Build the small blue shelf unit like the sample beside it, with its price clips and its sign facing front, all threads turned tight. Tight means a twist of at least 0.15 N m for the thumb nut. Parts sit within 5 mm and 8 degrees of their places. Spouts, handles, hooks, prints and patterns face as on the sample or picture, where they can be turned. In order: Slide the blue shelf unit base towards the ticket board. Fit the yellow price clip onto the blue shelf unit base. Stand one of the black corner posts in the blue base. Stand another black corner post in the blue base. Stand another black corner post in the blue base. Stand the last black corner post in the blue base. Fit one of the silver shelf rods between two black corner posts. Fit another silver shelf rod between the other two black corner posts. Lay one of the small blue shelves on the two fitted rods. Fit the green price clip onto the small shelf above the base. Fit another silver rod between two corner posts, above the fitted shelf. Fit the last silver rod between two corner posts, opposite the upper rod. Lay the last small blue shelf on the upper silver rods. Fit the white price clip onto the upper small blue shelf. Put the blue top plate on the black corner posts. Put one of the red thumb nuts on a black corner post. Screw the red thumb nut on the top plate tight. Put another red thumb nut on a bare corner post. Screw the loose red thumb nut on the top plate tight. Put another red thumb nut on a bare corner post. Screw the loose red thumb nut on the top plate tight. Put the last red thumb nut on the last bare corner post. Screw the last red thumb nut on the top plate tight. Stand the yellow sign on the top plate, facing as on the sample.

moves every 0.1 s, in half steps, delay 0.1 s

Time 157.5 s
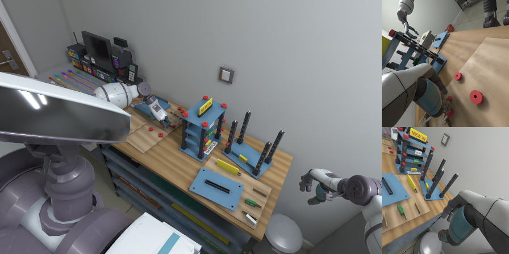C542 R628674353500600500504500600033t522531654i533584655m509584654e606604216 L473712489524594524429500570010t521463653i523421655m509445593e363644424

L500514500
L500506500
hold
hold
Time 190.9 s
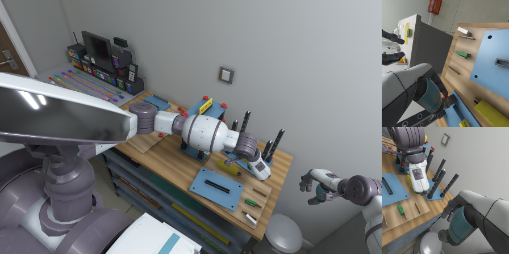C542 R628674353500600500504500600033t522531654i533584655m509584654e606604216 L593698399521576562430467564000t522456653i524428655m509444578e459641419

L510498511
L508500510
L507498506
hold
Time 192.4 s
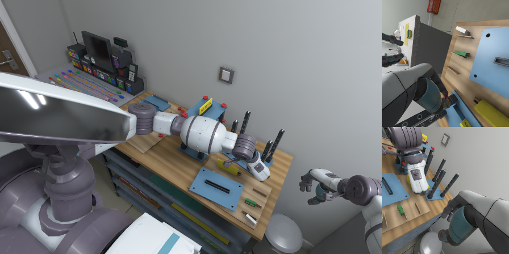C542 R628674353500600500504500600033t522531654i533584655m509584654e606604216 L592698398523575563431467564000t521456653i524428655m509444578e458642419

hold
L500500500
hold
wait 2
L501502506503506497500
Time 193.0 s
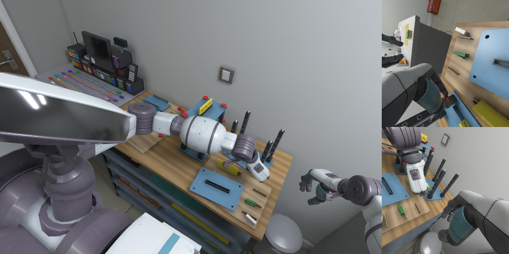C542 R628674353500600500504500600033t522531654i533584655m509584654e606604216 L592698398523575563431467564000t521456653i524428655m509444578e458642419

L501504513505512495500
L503504515505510495500
L507502512503506497500e497492503
L510502511
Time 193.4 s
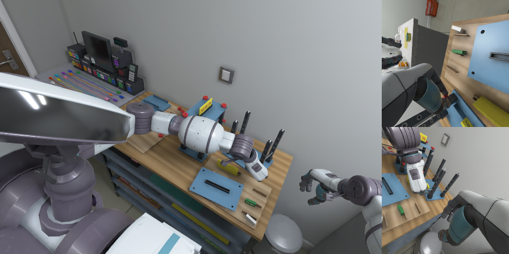C542 R628674353500600500504500600033t522531654i533584655m509584654e606604216 L592698400528572563433467567000t521456653i524428655m509444578e456643420

L510500511
hold
L505500505
hold
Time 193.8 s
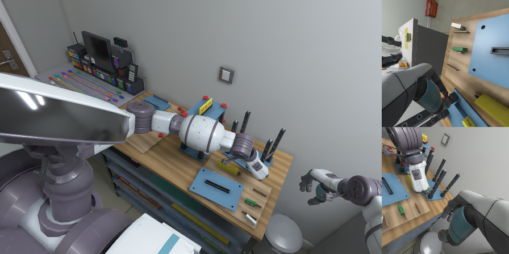C542 R628674352500600500504500600033t522531654i533584655m509584654e606604216 L594698402529572563434467568000t522456653i524428655m509444578e456641420

hold
hold
hold
hold
L491500494
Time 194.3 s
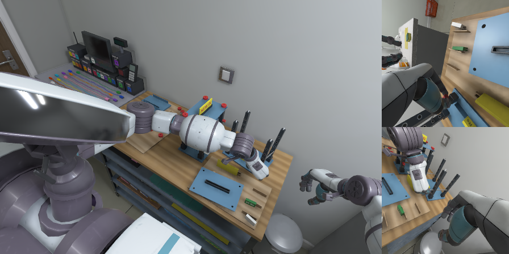C542 R628674353500600500504500600033t522531654i533584655m509584654e606604216 L594698402529572563434467568000t522456653i524428655m509444578e457641420

L485500486
hold
hold
hold
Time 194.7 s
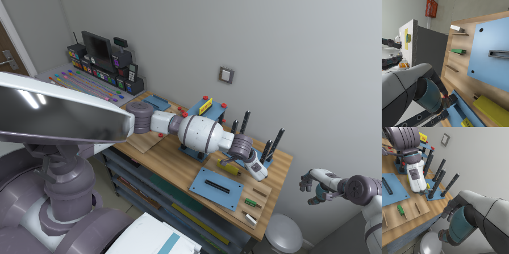C542 R628674353500600500504500600033t522531654i533584655m509584654e606604217 L592698400529572563434467568000t521456653i524428655m509444578e455642420

hold
L498500500
hold
hold
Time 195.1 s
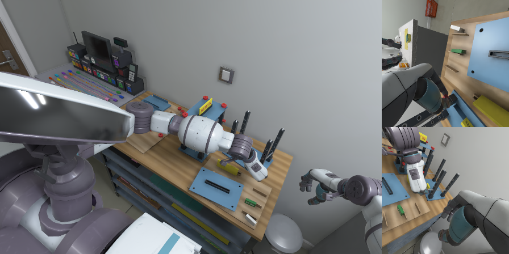C542 R628674353500600500504500600033t522531654i533584655m509584654e606604216 L592698400529572563434467568000t521456653i524428655m509444578e455642420

hold
hold
hold
hold
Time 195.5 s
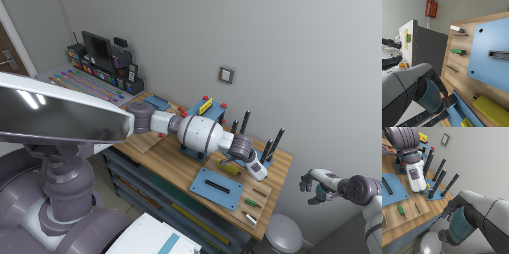C542 R628674353500600500504500600033t522531654i533584655m509584654e606604216 L592698400529572563434467568000t521456653i524428655m509444578e455642420

L502498499500496502500
L507496496497490503500
L508496494497488503500
L507498496498490501500
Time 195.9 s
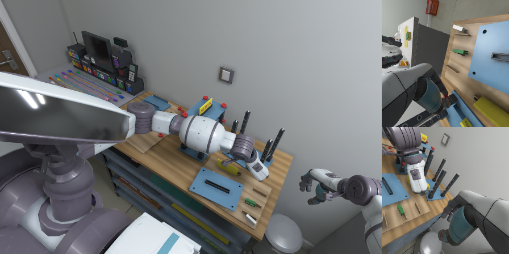C542 R628674353500600500504500600033t522531654i533584655m509584654e606604216 L593698400525573563432467565000t521456653i524428655m509444578e457642420

L502498499498494501500
hold
L500498500
hold
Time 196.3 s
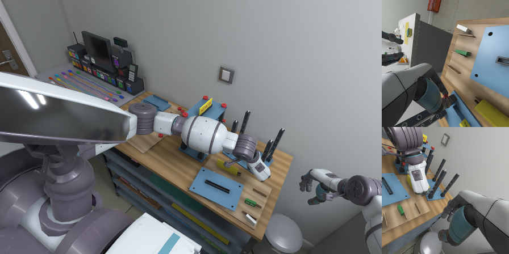C542 R628674353500600500504500600033t522531654i533584655m509584654e606604216 L593698399522574563430467563000t521456653i524428655m509444578e459642419

hold
hold
hold
hold
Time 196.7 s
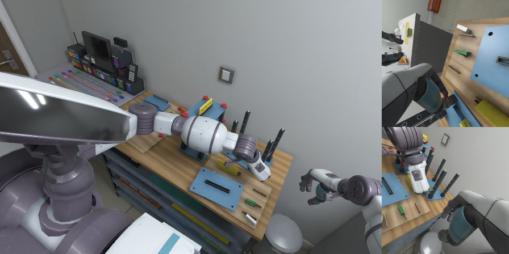C542 R628674353500600500504500600033t522531654i533584655m509584654e606604216 L593698399522574563430467563000t521456653i524428655m509444578e459642419

L507498506500498500500
L514498512498496501500
L516498512
L512500511
L506500508
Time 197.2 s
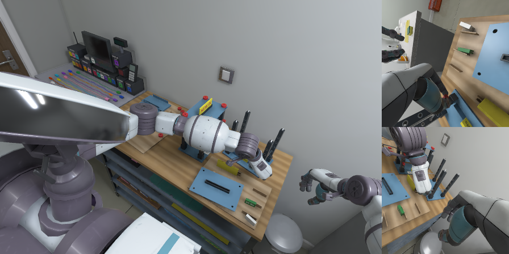C542 R628674353500600500504500600033t522531654i533584655m509584654e606604216 L595698401521575563429468562000t521456653i524428655m509444578e461641418

hold
hold
hold
hold
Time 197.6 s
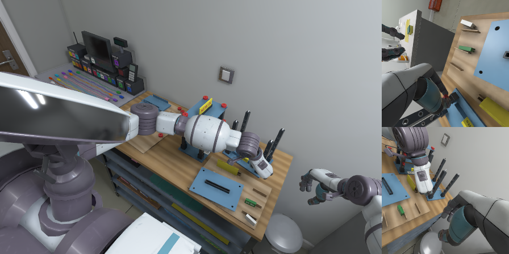C542 R628674353500600500504500600033t522531654i533584655m509584654e606604217 L596698402521575563429468562000t521456653i524428655m509444578e461641417

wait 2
L508500508
L517500516
L520500519
L519502517
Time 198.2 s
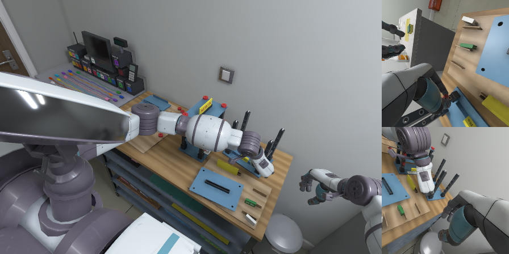C542 R628674353500600500504500600033t522531654i533584655m509584654e606604216 L598698404521575563429468562000t521456653i524428655m509444578e462641417

L512500509
hold
hold
hold
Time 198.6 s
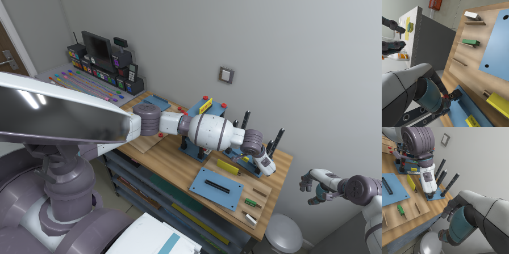C542 R628674353500600500504500600033t522531654i533584655m509584654e606604217 L600698406521575563429468562000t521456653i524428655m509444578e464641416

hold
Lt503482494i503517494
Lt501494498i501506498
Lt500501500i500499500
L500500500
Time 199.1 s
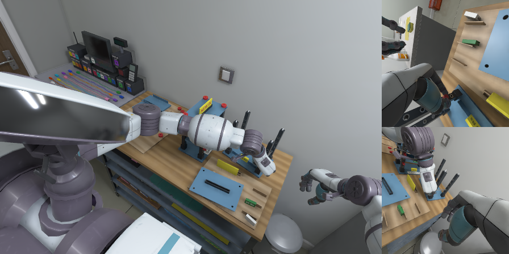C542 R628674353500600500504500600033t522531654i533584655m509584654e606604216 L600698406521575563429468562001t521457653i524427655m509444578e464641416

Lt500501500
Li500499500
Lt500502500i499498500
Lt500506500i499493500m500502503
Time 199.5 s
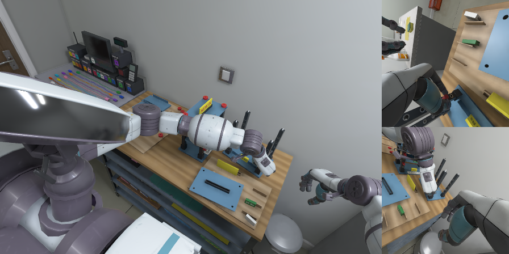C542 R628674353500600500504500600033t522531654i533584655m509584654e606604216 L600698406521575563429468562004t521459653i524425655m509444578e464641416

Lt500508500i499492499m500501505
Lt500506500i499495500m500501510
Li500498500
Lt501500500m500500505
